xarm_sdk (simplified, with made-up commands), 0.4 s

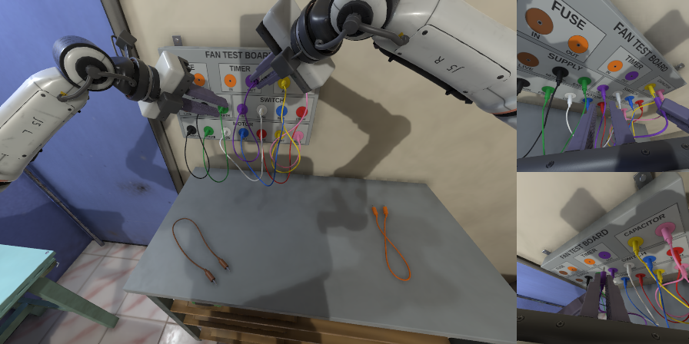R 619 -2 390, 75 43 -50, -9 -69 -72, 11. L 635 103 319, 65 -58 -50, -8 -70 71, 26. Base. Head 0 40. Camera 155 0 503, 77 0 -64, 0 -100 0
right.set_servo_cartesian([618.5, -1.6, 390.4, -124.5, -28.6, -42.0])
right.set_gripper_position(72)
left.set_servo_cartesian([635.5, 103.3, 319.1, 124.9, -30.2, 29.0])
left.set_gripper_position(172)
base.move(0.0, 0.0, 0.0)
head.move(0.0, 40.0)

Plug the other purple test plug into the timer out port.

right.set_servo_cartesian([659.7, 18.0, 367.6, -125.4, -29.8, -41.6])
right.set_gripper_position(5)
left.set_servo_cartesian([590.1, 130.8, 291.8, 125.0, -29.9, 28.6])
left.set_gripper_position(0)
base.move(-0.1, 0.0, 0.0)
